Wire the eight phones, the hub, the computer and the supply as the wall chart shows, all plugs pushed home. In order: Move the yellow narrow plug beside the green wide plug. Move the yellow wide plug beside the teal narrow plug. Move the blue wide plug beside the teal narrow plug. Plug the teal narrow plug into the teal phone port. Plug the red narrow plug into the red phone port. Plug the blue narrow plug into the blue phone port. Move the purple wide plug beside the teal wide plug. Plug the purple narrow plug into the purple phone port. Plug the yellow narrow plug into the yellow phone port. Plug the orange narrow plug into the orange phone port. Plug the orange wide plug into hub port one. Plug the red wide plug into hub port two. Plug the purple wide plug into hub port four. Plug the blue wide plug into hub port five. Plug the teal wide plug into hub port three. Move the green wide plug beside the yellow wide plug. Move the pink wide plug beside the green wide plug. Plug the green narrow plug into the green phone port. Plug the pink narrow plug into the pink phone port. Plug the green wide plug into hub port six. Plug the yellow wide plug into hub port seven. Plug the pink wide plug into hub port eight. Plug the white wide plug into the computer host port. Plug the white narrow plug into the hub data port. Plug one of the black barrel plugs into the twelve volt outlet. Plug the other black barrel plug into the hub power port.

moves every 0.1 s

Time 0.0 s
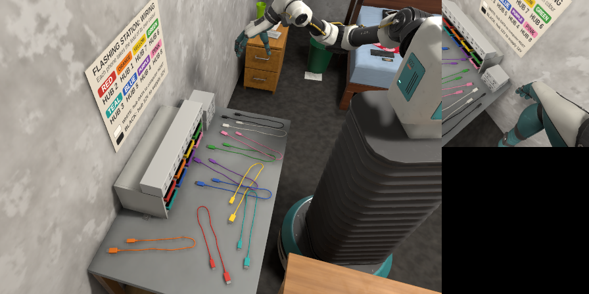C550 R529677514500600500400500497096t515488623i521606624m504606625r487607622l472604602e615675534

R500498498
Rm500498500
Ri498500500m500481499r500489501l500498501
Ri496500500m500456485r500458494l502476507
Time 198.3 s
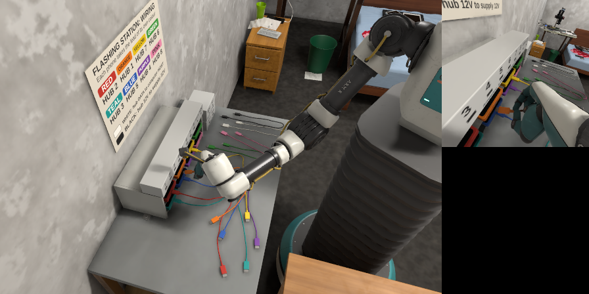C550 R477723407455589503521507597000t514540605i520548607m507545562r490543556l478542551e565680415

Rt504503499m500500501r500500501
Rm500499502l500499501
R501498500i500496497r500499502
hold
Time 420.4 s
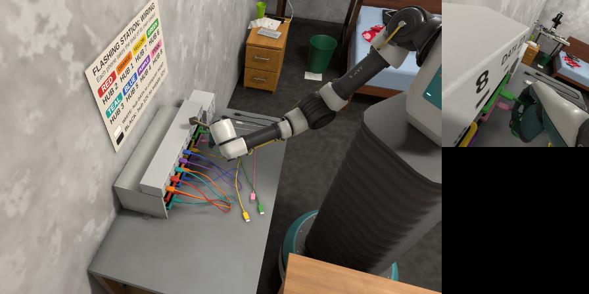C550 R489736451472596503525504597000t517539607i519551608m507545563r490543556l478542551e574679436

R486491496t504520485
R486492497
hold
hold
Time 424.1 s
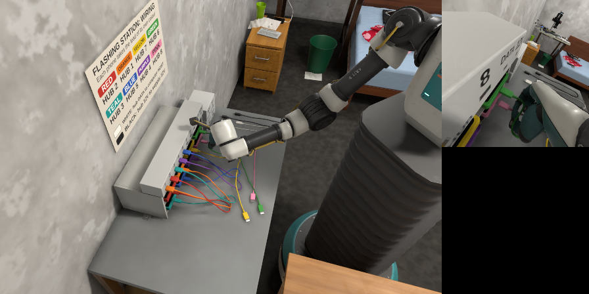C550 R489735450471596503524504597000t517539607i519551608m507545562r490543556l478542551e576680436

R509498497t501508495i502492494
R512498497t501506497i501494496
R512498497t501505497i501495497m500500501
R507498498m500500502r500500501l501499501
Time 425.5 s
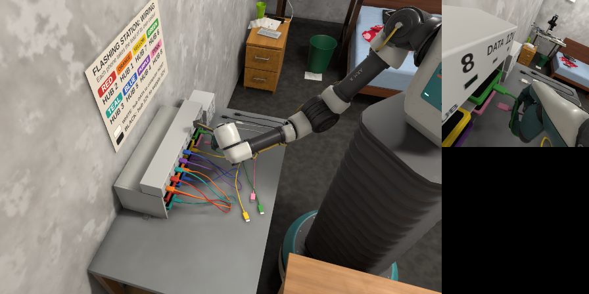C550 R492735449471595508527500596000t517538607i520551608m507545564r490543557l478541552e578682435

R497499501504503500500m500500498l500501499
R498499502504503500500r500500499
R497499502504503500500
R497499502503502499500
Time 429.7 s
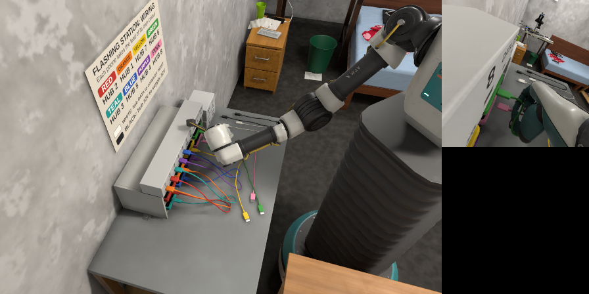C550 R490736451474596514540498592000t517538607i519550608m507545563r490543556l478542551e570675431

R497498501
R497497501
R497497501t502512493i503489493
R497497501t502514491i503487491
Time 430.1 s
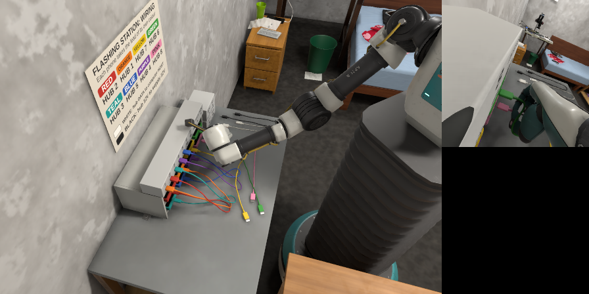C550 R489736451475596514540497592000t517538607i519550608m507545563r489543556l478542551e569674430

Rt502516490i503486489
Rt503518489i504484488
Rt503519487i504483486
Rt504521485i505481484
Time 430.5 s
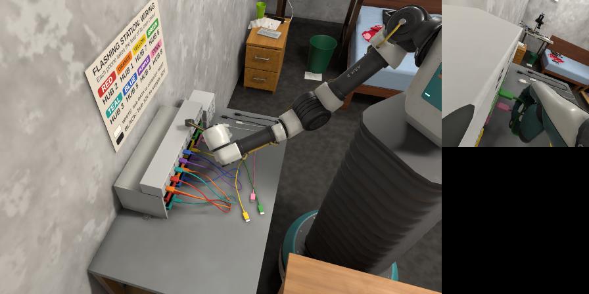C550 R489736451475596514540497592000t517539607i519550608m507545563r489543556l478542551e569674430

hold
Rt503519487i504482486
Rt503516489i504485489
Rt502515490i503486490
Rt502513491i503488491
Rt502512492i503489492
R498497501t502511493
R499497500i502490493
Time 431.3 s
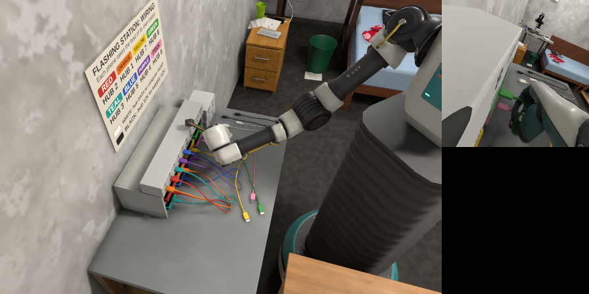C550 R489736451475596514540498592000t517539607i519550608m507545563r489543556l478542551e569674430

R500497500
R502497499t501510494
R505497499t501510494
R509497498
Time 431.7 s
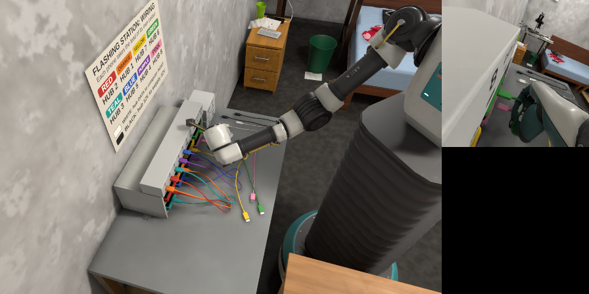C550 R490736451474596514540498592000t517538607i520550608m507545563r489543556l478542551e570676431

R512498497t501507496i501493496
R511498496t501505497i501495497
R508498497m500500501r500500501l501500501
Rr500499501
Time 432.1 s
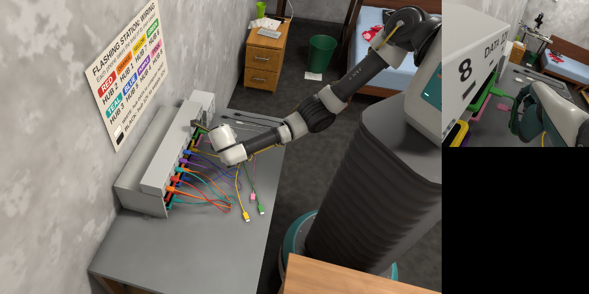C550 R493736450474596514540498592000t518538607i521550608m507545563r489543556l478542551e574679432

Rt500505497m500500502
hold
hold
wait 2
Rt500508496i500493495r500500501l500499501
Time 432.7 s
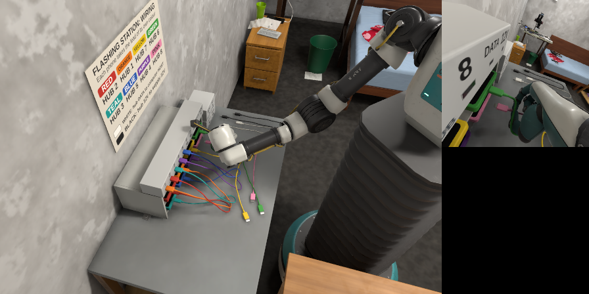C550 R493736450474596514540498592000t518538607i521550609m507545565r490542557l478542552e574679432

Rt501511494i501490493
Rm500500499r500500499l500500499
Rr500501498
Rm500500498
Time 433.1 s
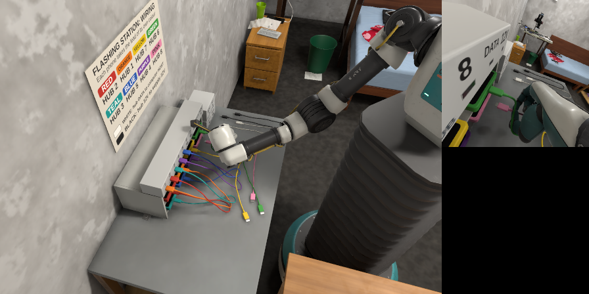C550 R493736450474596514540498592000t517538607i519550608m507545564r490543556l478541551e574679432

hold
hold
R500498500
R498498501501499501500
R497498501502498501500
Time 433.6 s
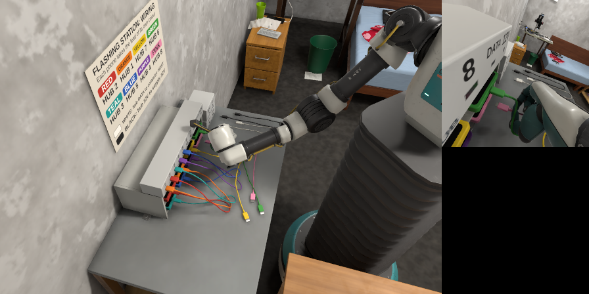C550 R492736450474595514539497592000t517538607i519550608m507545563r490543556l478541551e573678432

R498498501502497501500
R498498500
R498498500502498501500
R497498500502498501500
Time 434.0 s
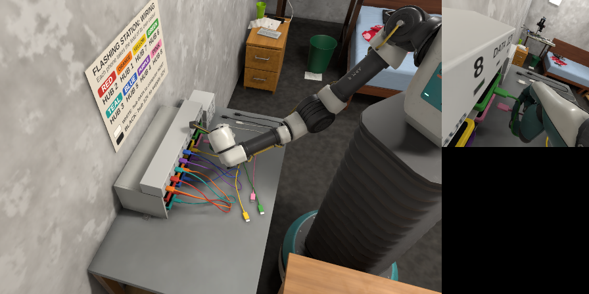C550 R491736450473595516536495593000t517538607i519550608m507545563r490543556l478541551e573678431

R498499500502498501500
R498498501502498501500
R498498501
R499498500501499500500
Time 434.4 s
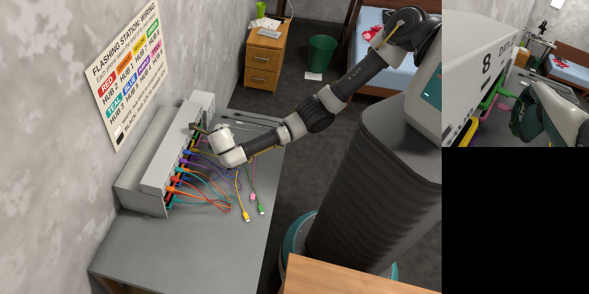C550 R489736451471594517534493594000t517538607i519550608m507545563r490543556l478541551e573678431

hold
hold
hold
R502498500
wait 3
R501497500495500501500
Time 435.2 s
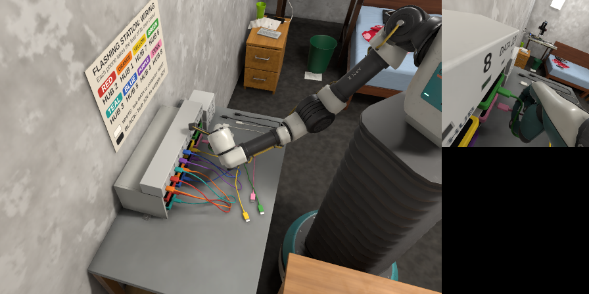C550 R490736451471594517533493594000t517538607i519550608m507545563r490543556l478541551e573678431

R500497501491500501500
hold
R501498500498499500500
hold
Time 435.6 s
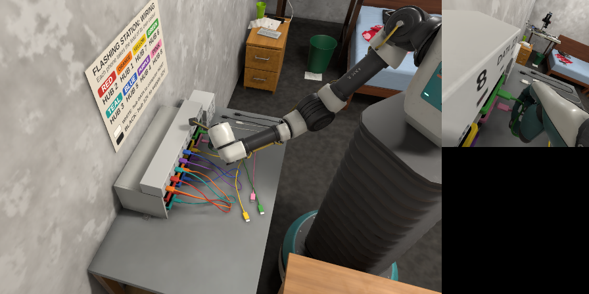C550 R489736451471595510533501594000t517538607i519550608m507545563r490543556l478541551e574679434

R499498500
hold
R498498501
R498498501t502513492i503488491
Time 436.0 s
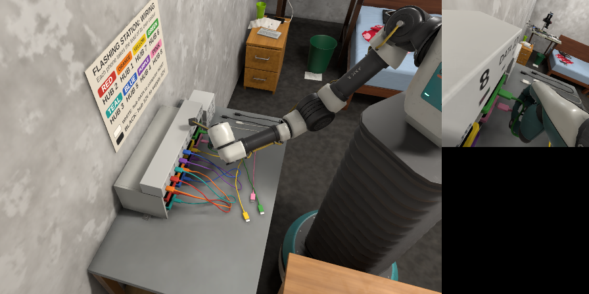C550 R489736451471595509533501595000t517538607i519550608m507545563r490543556l478541551e573678434

R498497501t502515491i503486490
Rt503517489i504485488
Rt503518488i504483487
R498498500t503520486i504482485
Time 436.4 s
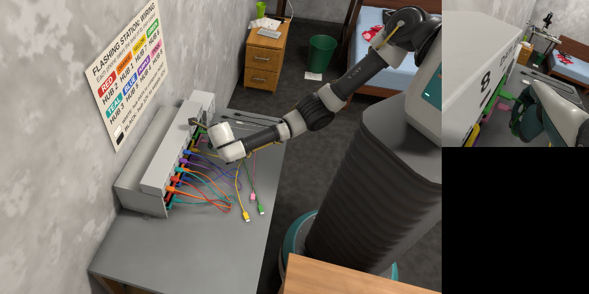C550 R489736451471595509533501595000t517539607i519550608m507545563r490543556l478541551e573678434

Rt504521485i505481484
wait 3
R499498500
R501498499
R502498499
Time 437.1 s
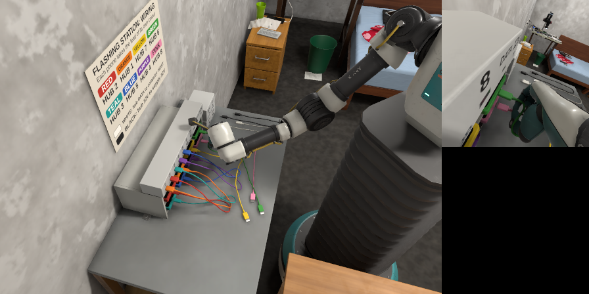C550 R489736451471595509533501595000t517539607i519550608m507545563r490543556l478541551e573678434

R503498499500501500500
Rt503517488i504484488l500501499
R502497500t502513492i503488492m500501499r500501499
Rt501511493i502490493
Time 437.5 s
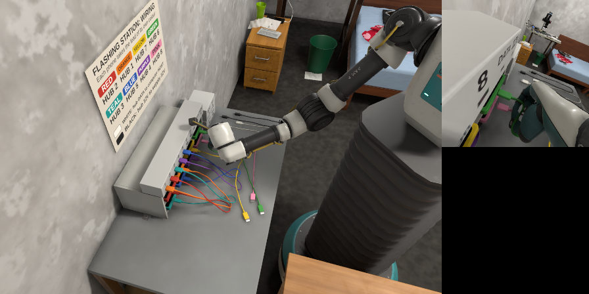C550 R489736451471595510533501594000t517539607i519550608m507545562r490543556l477542551e574679434

hold
hold
Rm500500501
Rr500499500
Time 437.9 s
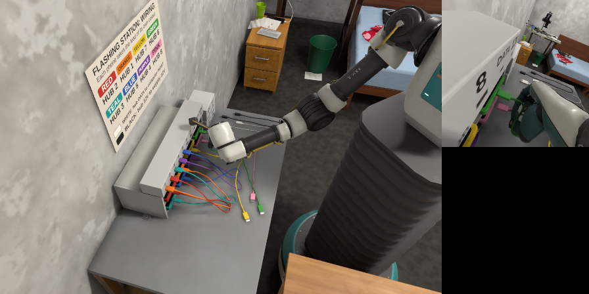C550 R489735451471595510533501594000t517538608i520550608m507546562r490544555l477542550e574679434

hold
hold
R500498500
hold
R499498500
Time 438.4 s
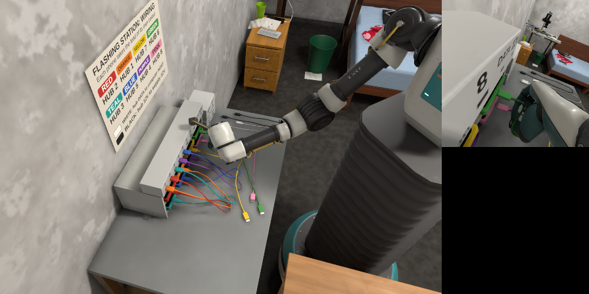C550 R489735451471595510533501594000t517538608i520550608m507546563r490543555l477542550e574679434

R498498500t502513492i503488491
R498498500t502515490i503486489
R498498501t503517489i504485488
Rt503518487i504483486
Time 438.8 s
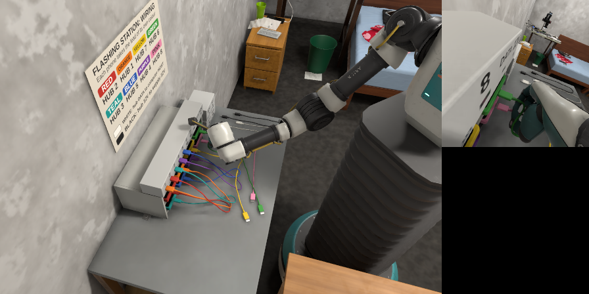C550 R489736451471595510533501594000t517539607i519550608m507546563r490543555l477542550e573678434

Rt503520486i504482485
R498498500t504521485i505481484
hold
hold
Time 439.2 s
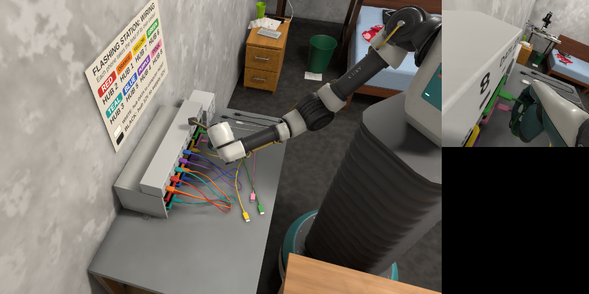C550 R489736451471595510533501594000t517539607i519550608m507546563r490543555l477542550e573678434

R498498499
hold
R498498499
hold
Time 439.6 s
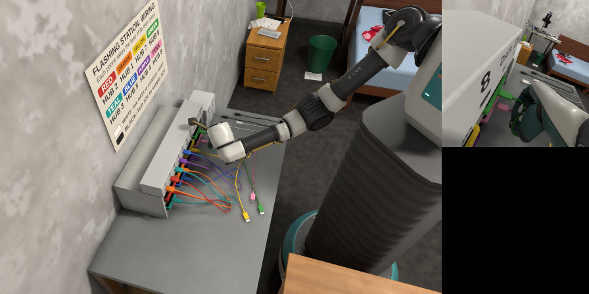C550 R489736451471595510533501594000t517539607i519550608m507546563r490543555l477542550e573678433

hold
R497497499501500500500
R497497499504500499500
R497497499507500499500
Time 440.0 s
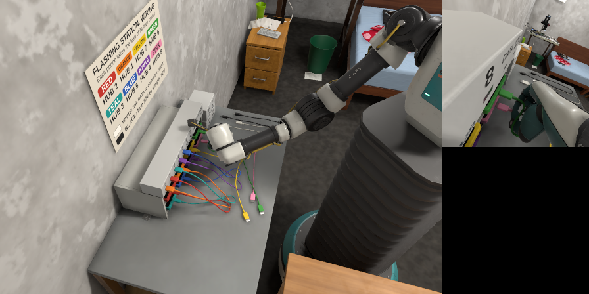C550 R489736451472595512534498594000t517539607i519550608m507546563r490543555l477542550e572677432

R496497499508499498500
hold
R497497500498500501500
R497498501493500503500
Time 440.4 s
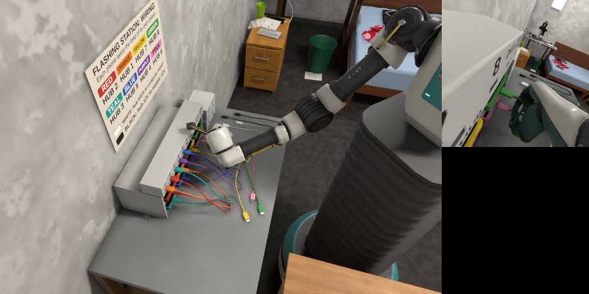C550 R489736451472595515533494594000t517539607i519550608m507546563r490543555l477542550e571676430

R497498501490500504500
R497498501489500504500
R498497501490500503500
R497497501494500502500
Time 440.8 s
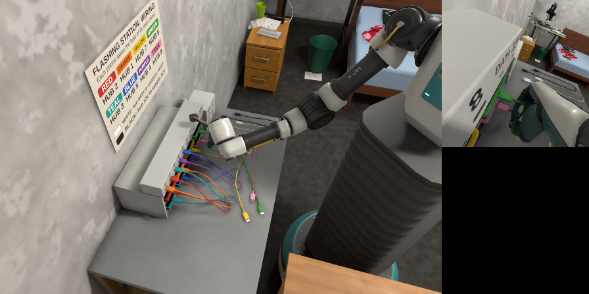C550 R488736451468595502533509594000t517539607i519550608m507546563r490543555l477542550e574679436

R497497500500500500500
R497497499505500499500
R497497499507500498500
R497498499505500499500
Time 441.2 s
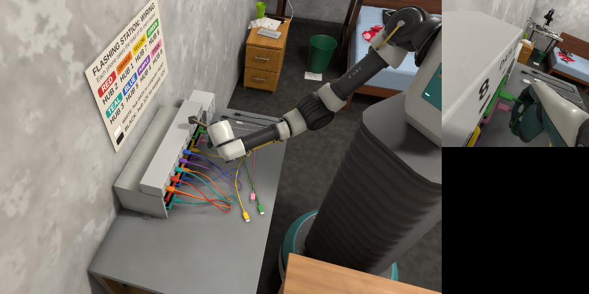C550 R488736451470595508533503594000t517539607i519550608m507546563r490543555l477542550e573678434

R497498499503500500500
R497498500501500500500
hold
hold
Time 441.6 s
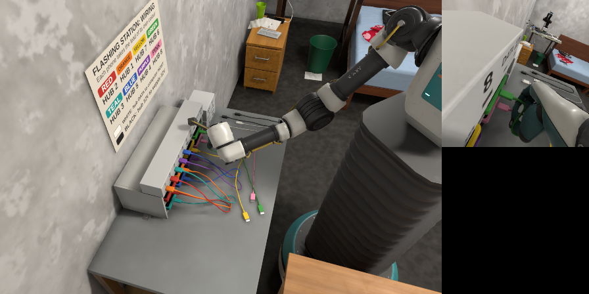C550 R488736451471595509533501594000t517539607i519550608m507546563r490543555l477542550e572678433

R496497500
R495497501
R494496501501500500500
R494496500503500500500
R493496500504500500500
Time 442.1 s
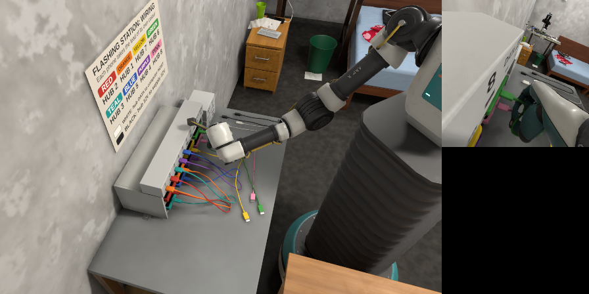C550 R488736451471595510533500594000t517539607i519550608m507546563r490543555l477542550e571677433

R493497500503500500500
hold
R495497501497500501500
R495496501494500502500
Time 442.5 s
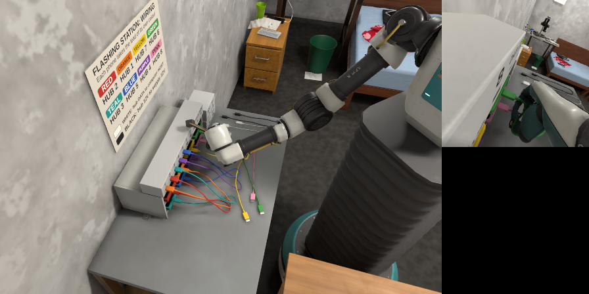C550 R487736451472595512533498594000t517539607i519550608m507546563r490543555l477542550e571676432

R494496502494500502500
hold
R493497501501500501500
R493497500503500500500
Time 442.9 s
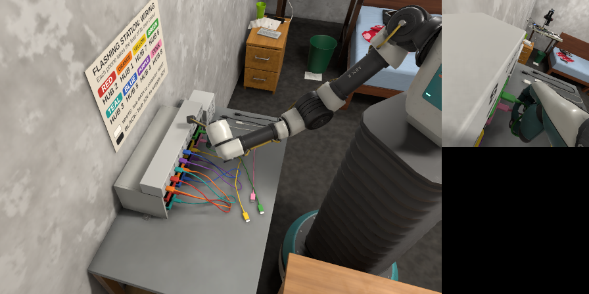C550 R487735451471595508533503594000t517539607i519550608m507546563r490543555l477542550e571677434

hold
hold
R495497500l501499501
R497497500t503514491i503489490m499499503r500499502
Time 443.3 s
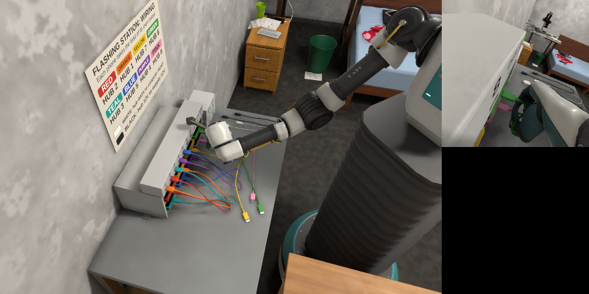C550 R487735451471595509533501594000t517539607i519550608m507546563r490543555l478542550e571676433

R498497499t501501496i500503497r500499504l501498505
R500497499t500492500i498514500m500499509r500498508l501497506
R502497498t501489500i498515501m500499505r500499505l501498507
R505497498t501488502m500500503
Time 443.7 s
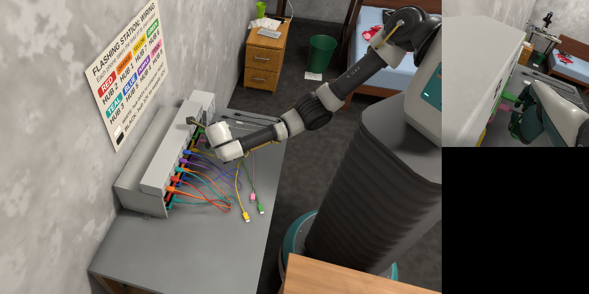C550 R487735451470595509533501594001t517535606i518559607m506544569r490541562l479539556e572677433

R508495497t501492500i500503500m500500502r500500502
R510491498m500500504
R516487499i500499500r500500502
R524485500500498501500r500500502
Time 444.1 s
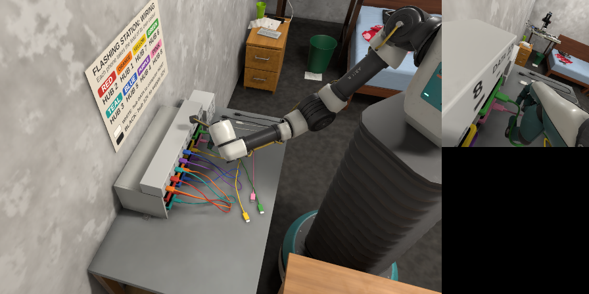C550 R491732451470595509533501594014t518525606i518565608m506544574r490541565l479539559e576680435

R532485501501493502500t500502500
R538485502502488504500t500503500
R541485503502484506500t499503500
R541486503502481507500
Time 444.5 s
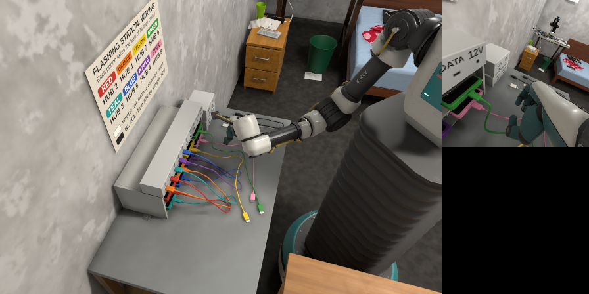C550 R505726451464593506518501598012t518528606i518565608m506544574r490541566l479539559e595690444

R536485500502479507500
R529483494501477506500t500501500
R515480485500475504500
R503478478500473503500
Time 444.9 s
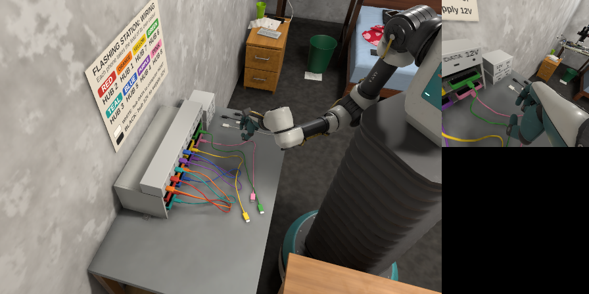C550 R517719448456590493485500599011t517529606i517565608m506544574r490541566l479539559e615693453

R495478474500473502500
R492477472500472501500
R491477472500472500500
R492477473500473500500
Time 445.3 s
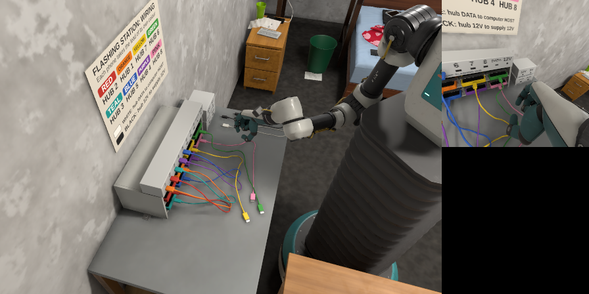C550 R515711438460589478451499587010t517529606i517565608m506544574r490541566l479539559e618693454

R493479475500475501500
R494482478500479501500
R496486483500484500500
R497490488499489500500
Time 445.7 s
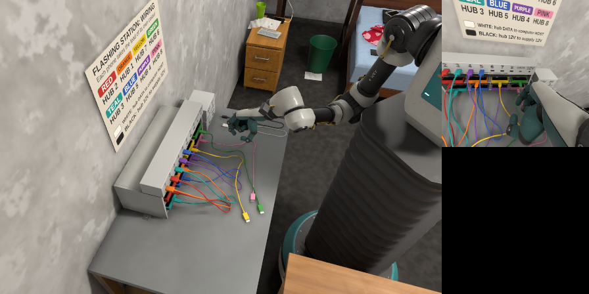C550 R512703428469589467425499566010t517529606i517565608m506544574r490541566l479539559e614692456

R499494493
R500497497500498500500
hold
hold
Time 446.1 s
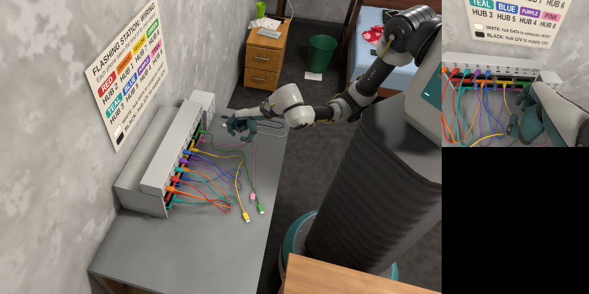C550 R512702426472589464420499561010t517529606i517565608m506544574r490541566l479539559e613692457

hold
hold
R500500499
R499500499
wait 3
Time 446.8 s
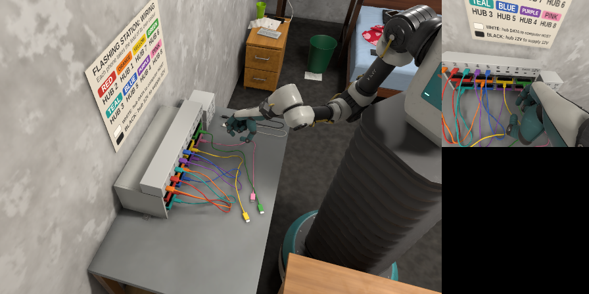C550 R511702426472589464421499561010t517529606i517565608m506544574r490541566l479539559e613692457

B499501505
B497505519
B493509537
B490512549
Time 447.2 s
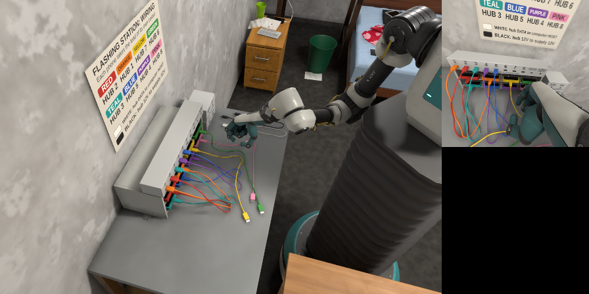C550 R512702417474589463417499556010t517529606i517565608m506544574r490541566l479539559e612692454

B490512551
B492511543
B495507526
hold
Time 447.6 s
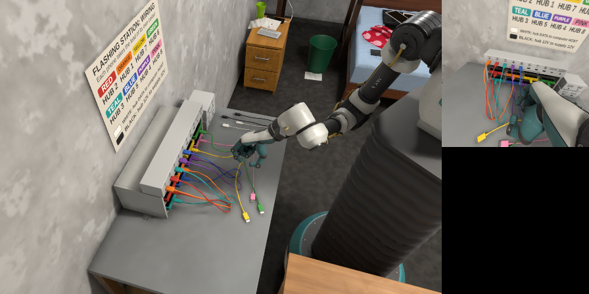C550 R517702399478589460411499546010t517529606i517565608m506544574r490541566l479539559e611692447

hold
hold
hold
hold
